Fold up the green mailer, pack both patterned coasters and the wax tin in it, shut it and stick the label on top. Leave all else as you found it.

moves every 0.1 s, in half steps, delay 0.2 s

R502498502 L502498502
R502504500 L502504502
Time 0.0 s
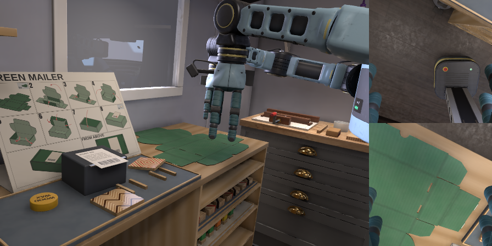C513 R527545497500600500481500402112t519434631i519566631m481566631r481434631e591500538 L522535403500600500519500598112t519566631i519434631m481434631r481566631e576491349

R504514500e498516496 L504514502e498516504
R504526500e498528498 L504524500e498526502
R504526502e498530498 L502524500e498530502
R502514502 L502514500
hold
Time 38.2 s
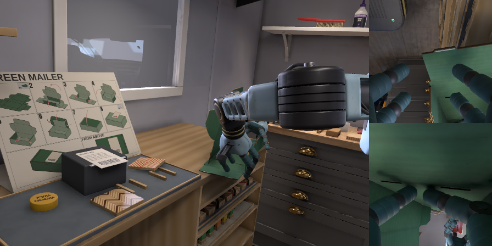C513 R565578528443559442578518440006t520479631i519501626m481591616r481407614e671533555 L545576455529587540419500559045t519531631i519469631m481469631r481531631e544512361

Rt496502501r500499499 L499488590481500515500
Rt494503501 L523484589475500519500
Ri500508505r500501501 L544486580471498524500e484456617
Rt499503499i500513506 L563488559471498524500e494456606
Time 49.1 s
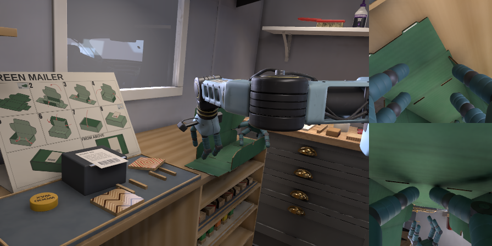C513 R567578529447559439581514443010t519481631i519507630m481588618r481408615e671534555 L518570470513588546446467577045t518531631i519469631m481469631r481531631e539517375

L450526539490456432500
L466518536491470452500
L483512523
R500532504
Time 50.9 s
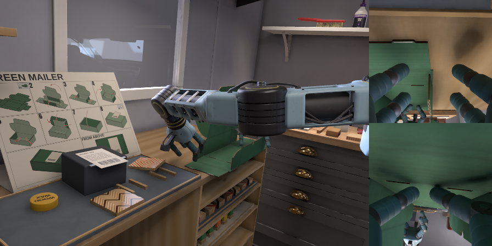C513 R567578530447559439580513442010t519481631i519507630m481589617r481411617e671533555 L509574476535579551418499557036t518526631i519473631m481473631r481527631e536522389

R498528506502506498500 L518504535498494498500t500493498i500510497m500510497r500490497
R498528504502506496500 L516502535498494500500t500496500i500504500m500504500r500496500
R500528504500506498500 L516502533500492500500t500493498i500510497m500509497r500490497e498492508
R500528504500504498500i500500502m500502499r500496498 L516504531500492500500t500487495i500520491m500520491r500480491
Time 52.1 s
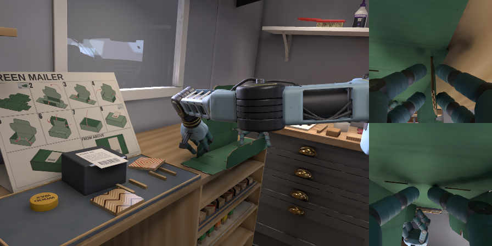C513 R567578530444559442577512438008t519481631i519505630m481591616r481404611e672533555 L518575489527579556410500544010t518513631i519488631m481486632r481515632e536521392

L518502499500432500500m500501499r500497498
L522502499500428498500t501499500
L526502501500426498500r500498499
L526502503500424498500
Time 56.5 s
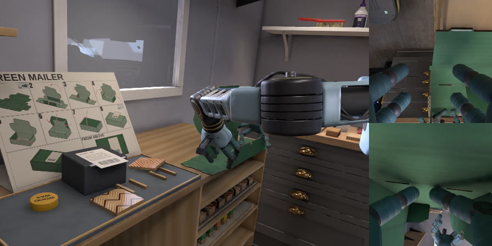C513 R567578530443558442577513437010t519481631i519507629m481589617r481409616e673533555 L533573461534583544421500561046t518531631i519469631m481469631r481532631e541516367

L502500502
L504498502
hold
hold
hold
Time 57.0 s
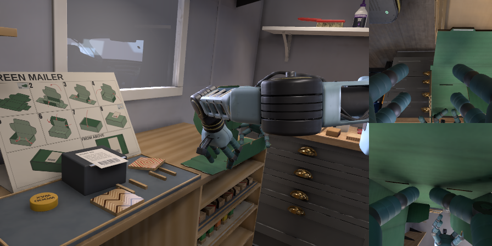C513 R567578530443558442577514437010t519481631i519507629m481589617r481409616e673533555 L534573461534583544421500561046t518531631i519469631m481469631r481532631e542516367

L507504512t500494500i500506500m500506500r500494500
R504524500 L513506519t500488500i500512500m500512500r500488500
L517506527t500488500i500512500m500512500r500488500
R504522500 L517506527t500487500i500512500m500512500r500488500
L517506527t500497499i500505499m500504499r500495499
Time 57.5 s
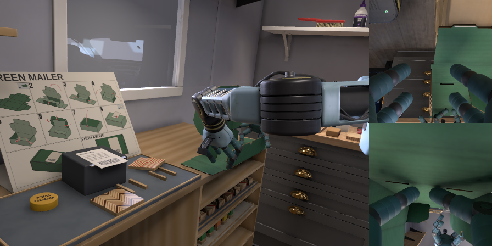C513 R567578530443558442577514437010t519481631i519507629m481589617r481409616e673533555 L535573462534583544421500561037t518526631i519473631m481473631r481527631e541516367

L517506525500502500500t500488496i500517494m500517494r500482494
L515506523500506500500t500496499i500505499m500504499r500495499
R506522500 L515506523500508500500t500488495i500517493m500517493r500483493
L513506521500510500500t500502502i500497503m500497503r500503503e491496525
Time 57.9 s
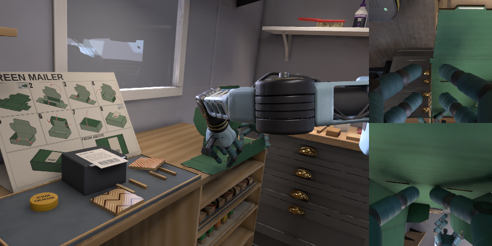C513 R567578530443558442577513437010t519481631i519507629m481589617r481409616e673533555 L538574467534583544421500561014t518515630i519485630m481484630r481516630e540516370

L513504521500512500500t500496499i500507498m500507498r500493498
L515504521500512500500t500496499i500507498m500509497r500491497
L515504521500514500500t500503502i500495503m500496502r500504502
L517504517500514500500t500505502i500492503m500493503r500507503
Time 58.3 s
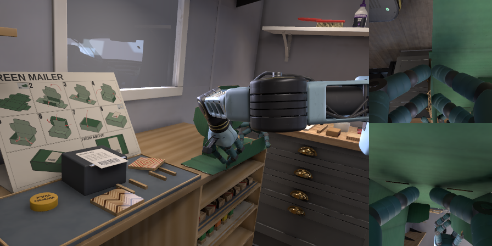C513 R567578530443558442577513437010t519481631i519507629m481589617r481409616e673533555 L540575470537583542425500566001t518510629i519492629m481491629r481509629e539516374

Ri500501502m500501499r500498498 L517504515500514500500t500506502i500491503m500493503r500508503
Ri500498502m500502499 L512502507500512502500t500503501i500493502m500496502r500504502
Ri500496501m500503498r500499499 L512500499500514500500t500501500i500499500m500499500r500501500
Ri500496501r500502502 L508500500500520500500t500499500i500501500r500499500
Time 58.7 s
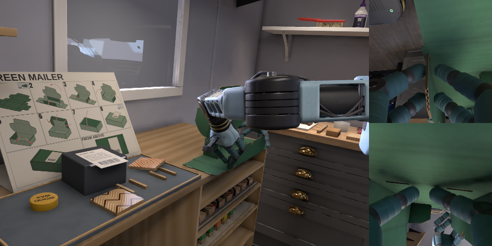C513 R567578530443559442577514438010t519481631i519506628m481589617r481409616e673533555 L543576473540583539430500572010t518513631i519487631m481487631r481513631e538517378

Ri500498502r500504505 L502500504500530500500i500502499r500499499
Ri500501503m500498502 L493500514500546500500m500501500
L485502521500562500500r500499499
L483502527500572500500i500501500
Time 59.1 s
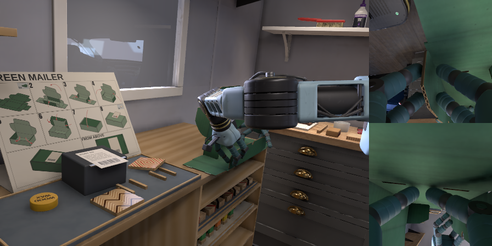C513 R568578530444559442578513438006t519481631i519502629m481593614r481406613e673532555 L544575472545583533442500581011t518513631i519486631m481486631r481514632e537517383

L485502527500574500500i500502500r500498500
L488500529500574500500
L492500528500570500500
L495500522500550502500i500504499
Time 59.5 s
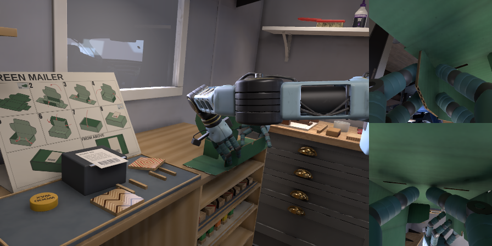C513 R568578530444559442577513438006t519481631i519503630m481591616r481407614e673532555 L542575475554583514475500597012t518513631i519485632m481487631r481514631e536519396

L497502512498526502500
Li500504499r500500499
Li500504499r500501500
hold
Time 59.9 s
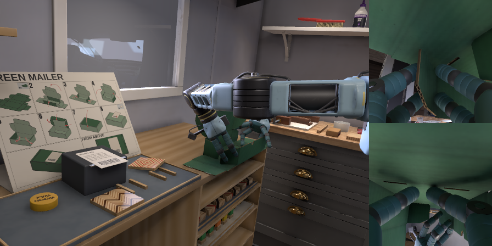C513 R568578530444559442577513438007t519481631i519503630m481591616r481407615e673532555 L542575478556583496507500600011t518513631i519485632m481487631r481513631e538519410

Li500504498
hold
hold
L496502502
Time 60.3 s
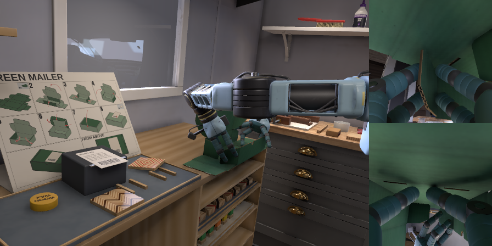C513 R568578530444559442577513438007t519481631i519503630m481591616r481407615e673532555 L541575478556583495508500600010t518513631i519487631m481487631r481514631e538519411

Lr500499500
hold
hold
L483498491500486500500t500512500i500488500m500488500r500512500
L467496478500468500500t500518500i500479500m500482500r500522499
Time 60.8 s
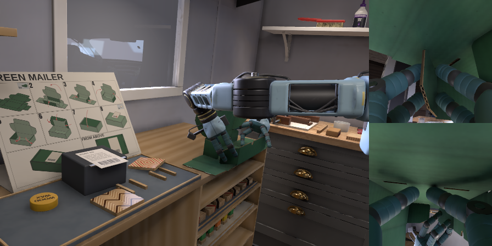C513 R568578530444559442577513438007t519481631i519503630m481591616r481407615e673532555 L541575478556583496508500600009t518513631i519488631m481487631r481514631e538519411

L446492457500446500500i500477499r500519499
L437492439500432500500i500482499r500510500
L452496428500424502500i500495500r500502500
L480502425498420504500i500502501e512482349
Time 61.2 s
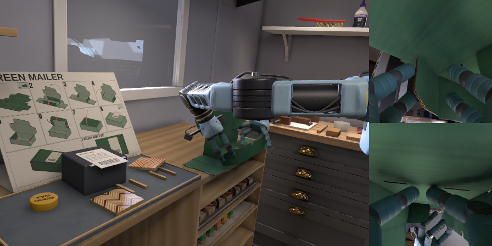C513 R568578530444559442577513438007t519481631i519503630m481591616r481407615e673532555 L537574475555583505492500600039t518528631i519472631m481474631r481529631e536519404

L520508429494418506500
L553514439492422508500
L576514468494432506500
L580514498496448504500
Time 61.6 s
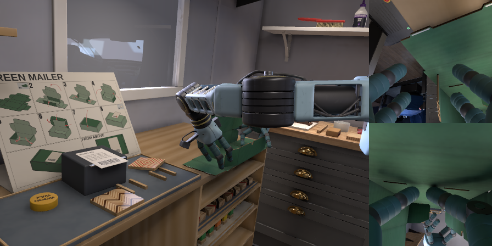C513 R568578530444559442577513438007t519481631i519503630m481591616r481407615e674533555 L533575461542585530442500581047t518531631i519468631m481469631r481532631e539515373

Ri500508502m500498501r500497497 L551508525498468500500
Ri500511502 L516504541496484500500
Rm500498501 L493498554
Ri500514505m500496502 L489496563494498502500
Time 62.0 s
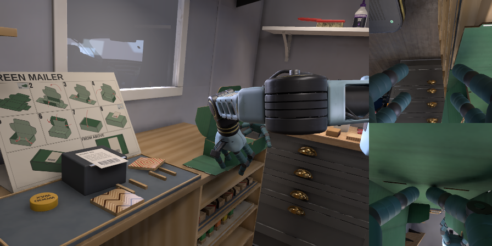C513 R568578530444559442577513438006t519481631i519503630m481591616r481407614e673533555 L544576460529587539421499561046t518531631i519469631m481469631r481531631e542515365

Ri500514505 L500492572488500509500
Ri500513505m500499501 L512488579481500515500
L532486580473500519500
L548486574471500522500
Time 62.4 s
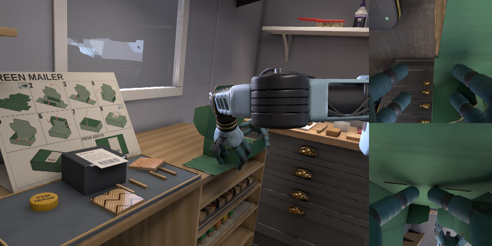C513 R567578530444559442577513438008t519481631i519505628m481586619r481403611e673533555 L543576469527589537419500559046t518531631i519469631m481469631r481531631e538515375

L567490552471500522500
L574494532475500519500
L557496515483500513500
L522498503494500506500
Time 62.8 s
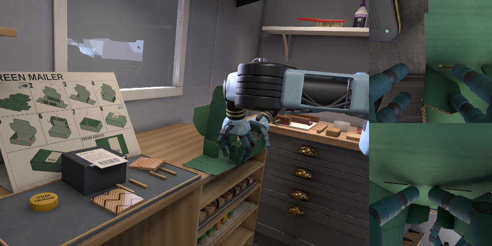C513 R567578530444559442578513438009t519481631i519505628m481589617r481403611e673533555 L551574482515597519419500559046t518531631i519469631m481469631r481531631e536510398

L469504486512500493500e498506458
L426508466525500481500e499520408
L404510431533502474500
L407510401537500474500
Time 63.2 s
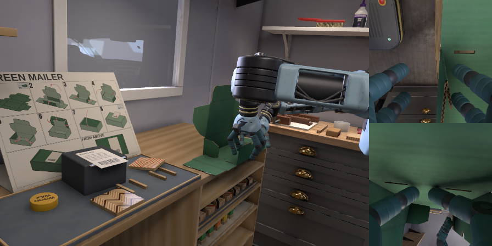C513 R567578530444559442577513438009t519481631i519505628m481589617r481403611e673533555 L555573483511598516419500559046t518531631i519469631m481469631r481532631e536509399

L432516381541490484500
L461524374546480492500
L487534375548470499500
L502536384548464503500
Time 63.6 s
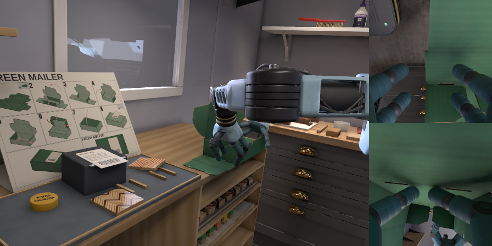C513 R567578530444559442577513438009t519481631i519505628m481589617r481403611e673532555 L540575468525590537419499558046t518531631i519469631m481469631r481532631e539514374

L506528420534472504500
L504514460
hold
L500502502
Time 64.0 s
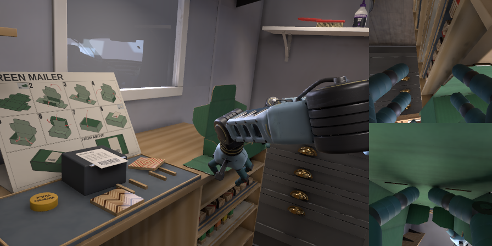C513 R567578530444559442577513438008t519481631i519505628m481589617r481403610e673533555 L538581448514575565409483539046t518531631i519469631m481469631r481532631e557514345

hold
L500500502500500500500
hold
R502522502 L504524502503488490500
R502526500 L512566501510466471500
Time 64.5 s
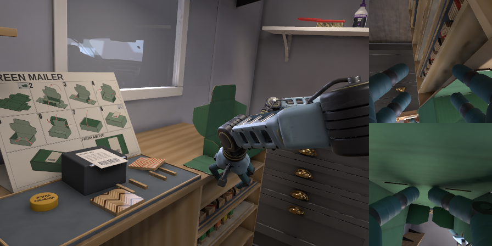C513 R567578530444559442577513438009t519481631i519505628m481589617r481403610e673533555 L538581447513574566409483538046t518531631i519469631m481469631r481532631e557514344

L509584510512456463500
L494570528510464469500
R502526502 L482522537503484486500
L482468533498502502500
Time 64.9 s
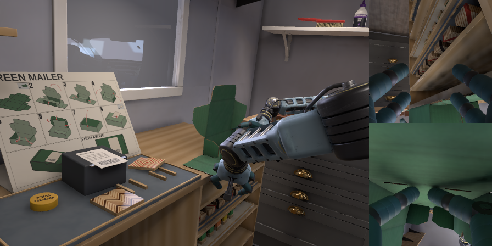C513 R567578530444559442577513438008t519481631i519505627m481589617r481403610e673533555 L540590448512568572402495520046t518531631i519469631m481469631r481532631e556517347

L483428525493518518500
L484408529490534531500
L484408537484548541500
L484412545482556547500
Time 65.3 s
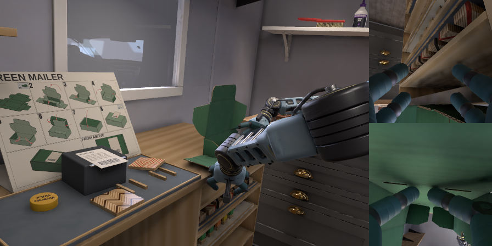C513 R567578530444559442577513438008t519481631i519505627m481589617r481403610e673533555 L537585453512569571403494522046t518531631i519469631m481469631r481531631e554516348

L487422551481562553500e457482552
L491434557479566555500e450478569
L493444560479568557500
L497452562479568559500
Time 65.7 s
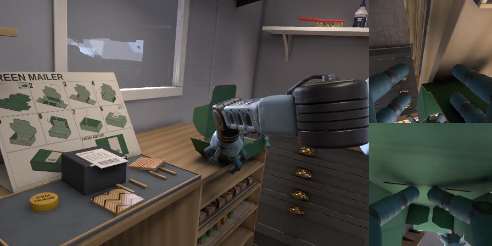C513 R567578530444559442577513438008t519481631i519505627m481589617r481403610e673533555 L535572458513578561417475550046t518531631i519469631m481469631r481531631e549515353

L502460566479568559500
L506470572479568559500
L508478578479568559500
L510484582479568559500e476468603
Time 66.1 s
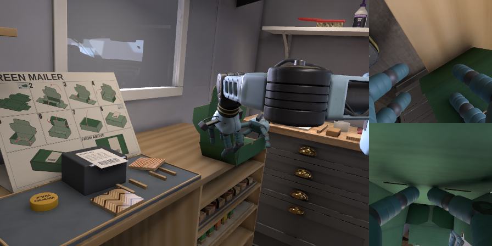C513 R567578530444559442577513438008t519481631i519505627m481589617r481403610e673533555 L534563468506588547457460581046t518531631i519469631m481469631r481530631e541511367

Re498500500 L512492579479568559500r500502500
L510502574479568559500
L508512566479568557500
L507524560479566557500r500507501
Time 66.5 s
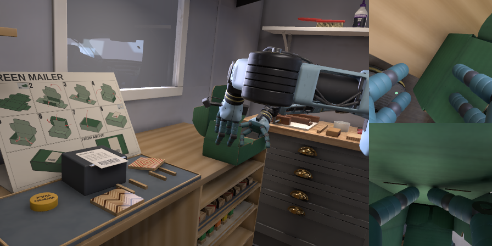C513 R567578530444559442577513438008t519481631i519505627m481589617r481403610e673532555 L535560482488593535514467593046t518531631i519469631m481469631r481527630e536504389

L507536548481554555500r500508501
L506550530485534551500r500509502
L500556508494514544500r500508501
L493558490506504538500r500506501
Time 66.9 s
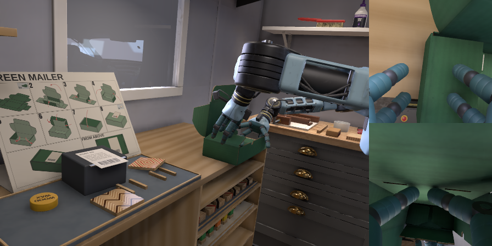C513 R567578530444559442577513438008t519481631i519505627m481589617r481403610e673532555 L536562490471590532553487584046t518531631i519469631m481469631r481528630e536502399

L491554484513500527500
L493552488513500517500r500500501
L494540494509500510500
L496526500r500496500
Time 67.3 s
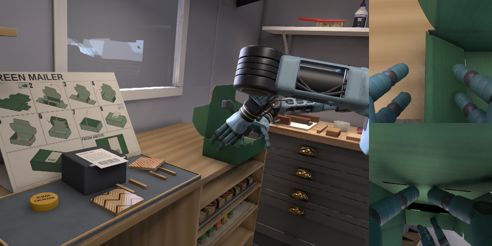C513 R567578530444559442577513438008t519481631i519505627m481589617r481403610e673532555 L536571490453581535559500580046t518531631i519469631m481469631r481537631e536505403

Lr500494500
L498506502r500493500
Lr500492500
Lr500492499
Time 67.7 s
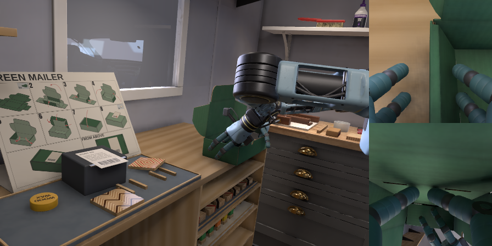C513 R567578530444559442577513438008t519481631i519505627m481589617r481403610e673532555 L535576489449577538560500580046t518531631i519469631m481469631r481537632e536508402

Lr500492499
hold
Lr500493499
Lr500493499
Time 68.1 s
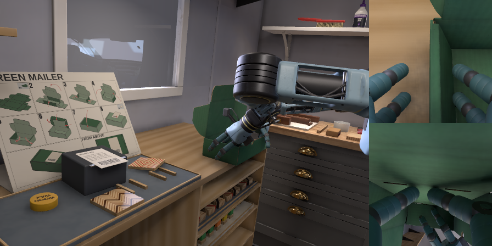C513 R567578530444559442577513438008t519481631i519505627m481589617r481403610e673532555 L535576489449577538559500580046t518531631i519469631m481469631r481533632e536508402

hold
hold
Ri500502503m500502499r500504504 Lt500499500i500501500m500501500
Ri500500502m500503498 Lt500495500i500505500m500505500r500498499
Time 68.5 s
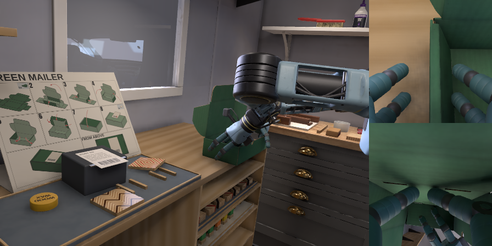C513 R567578530444559442577513438008t519481631i519505627m481589617r481403610e673532555 L535576489449577538559500580046t518531631i519469631m481469631r481532631e536508402

Ri500498502m500503498 L500502506r500499500
Ri500498502m500501500r500507507 L500502508t500495500i500505500m500505500
Rm500498502r500510509 L500502508t500495500i500506500m500505500r500499500
Ri500500503m500498502r500512511 L500504508498500498500t500495500i500506500m500505500r500499500
Ri500503503m500499500r500512511 L500504508t500495500i500506500m500505500
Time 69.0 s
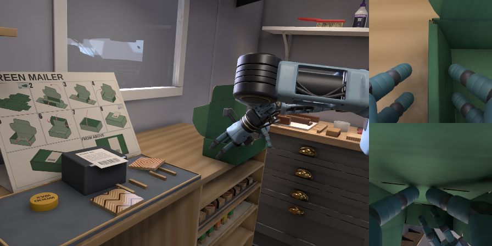C513 R568578529444559442578512438006t519481631i519503627m481593614r481403610e673532555 L535576490449577538559500580037t518526631i519473631m481473631r481533631e536508403

R498520502 L499504510t500495500i500506500m500505500
R498514502i500506503m500499501r500503503 L499504510t500495500i500506500m500505500
R498506502i500511505m500496503 L500504508t501500500i500506500m500505500
R498500500500498500500i500513505r500501500 L500502508t500501500i500506500m500505500
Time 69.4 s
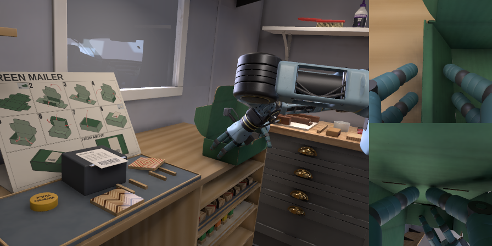C513 R568578530443559442577513438006t519481631i519503629m481592615r481406613e673532555 L536576491450578537559500580025t518521631i519479631m481479631r481533631e536508404

R498500500i500515505m500497502r500500499 L502502506i500501500m500505500
Ri500516505m500497502r500501501 L504500506t500494498i500509496m500508497r500491498
Ri500515504r500503502 L504500504t500483494i500524488m500523489r500475493
Rm500498501r500502502 Lt500475488i500537477m500536478r500461484
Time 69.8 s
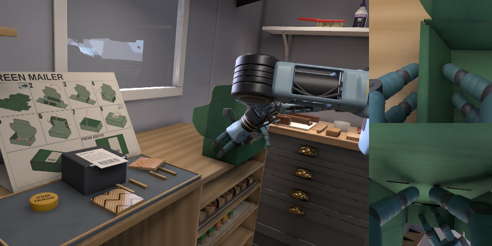C513 R567577530444559442577513438010t519481631i519507631m481589617r481406613e673531556 L536577492450578537559500581022t519520631i519482632m481482632r481533631e536509405

Lt500476488i500538475m500538475r500464484
L502500502500502498500t500479489i500537475r500472487
Ri500495499m500504497 L498500494r500479490
Ri500490498r500503503 L493500488t500484492i500530480m500529481r500483491
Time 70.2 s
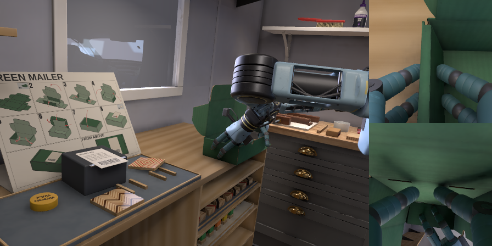C513 R568577531444559442577513438015t519481631i519512632m481587618r481407614e674531556 L535577492450578536559500581004t519510627i519490629m481490629r481511626e536509405

Ri500490498r500505505 L493500486r500482490
Ri500490497m500504497r500507506
Ri500498500m500504497r500508508 Li500528481m500527482r500480489
Ri500503501m500504497r500510508
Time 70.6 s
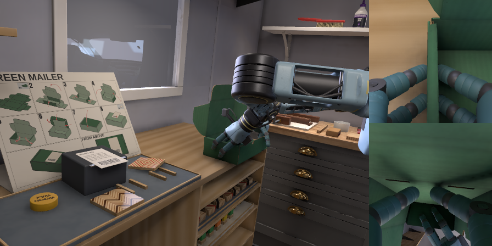C513 R567577530444559442578513438009t519481631i519505631m481589617r481406613e673531556 L535577491450579537560500580003t519511628i519492628m481492628r481511626e536509403

hold
Lt500485493i500525485m500524486r500483491
L498502498t500489496i500519490m500517491r500489495
L498504500t500492498i500514494m500513494r500494497
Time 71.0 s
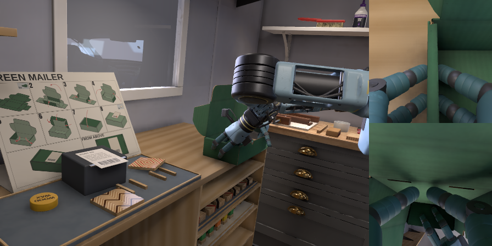C513 R567577531443559442577514438008t519481631i519505631m481594613r481409616e674531556 L535577491450579537560500580003t519511628i519492628m481492628r481511626e536509403

Lt500495498i500511495m500510495r500497498
L500506500t500496499i500508497m500507497r500499499
Lt500497499i500506497m500505498r500499499
L500508500t499497500i500505498m500503499r500500499
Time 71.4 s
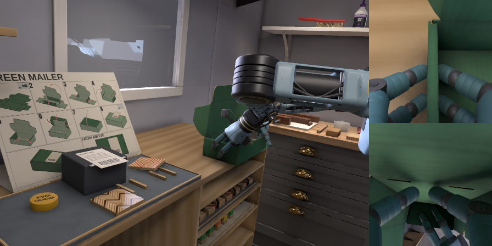C513 R567577530443559442577514438009t519481631i519506631m481594613r481410617e674531556 L534577491450579537560500580004t519512629i519491629m481491629r481512627e536509403

L500510500t499498500i500504499m500502499r500501500
Li500503499
L502508500i500502499m500501499r500502501
Lt500498499m500501500
